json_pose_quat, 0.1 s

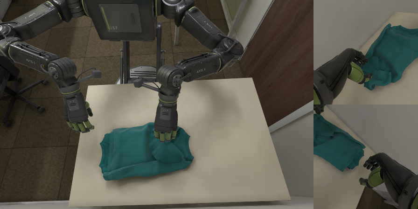R 532 -85 139, 1 0 -100, 97 24 1, 39, tips 15 20 124, 21 74 125, 4 74 125, -13 75 122, -28 76 109. L 550 198 136, 0 1 -100, -99 10 0, 40, tips 15 -20 124, 21 -74 125, 4 -74 125, -13 -75 122, -28 -76 109. Base. Camera 759 220 780, -43 -7 -90, -7 100 -4
{"right": {"position": [0.532, -0.085, 0.139], "rotation": [0.004, 0.618, 0.786, 0.003], "gripper": 0.039, "thumb": [0.015, 0.020, 0.124], "index": [0.021, 0.074, 0.125], "middle": [0.004, 0.074, 0.125], "ring": [-0.013, 0.075, 0.122], "little": [-0.028, 0.076, 0.109]}, "left": {"position": [0.550, 0.198, 0.136], "rotation": [0.003, -0.671, 0.742, 0.004], "gripper": 0.040, "thumb": [0.015, -0.020, 0.124], "index": [0.021, -0.074, 0.125], "middle": [0.004, -0.074, 0.125], "ring": [-0.013, -0.075, 0.122], "little": [-0.028, -0.076, 0.109]}, "base": [0.000, 0.000, 0.000]}

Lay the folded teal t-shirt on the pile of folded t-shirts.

{"right": {"position": [0.529, -0.078, 0.134], "rotation": [0.020, 0.607, 0.794, 0.030], "gripper": 0.040, "thumb": [0.015, 0.019, 0.124], "middle": [0.004, 0.075, 0.125], "little": [-0.028, 0.077, 0.109]}, "left": {"position": [0.546, 0.194, 0.129], "rotation": [0.003, -0.680, 0.733, 0.004], "gripper": 0.041, "thumb": [0.015, -0.019, 0.124], "middle": [0.004, -0.075, 0.125], "ring": [-0.013, -0.076, 0.122], "little": [-0.027, -0.077, 0.109]}}
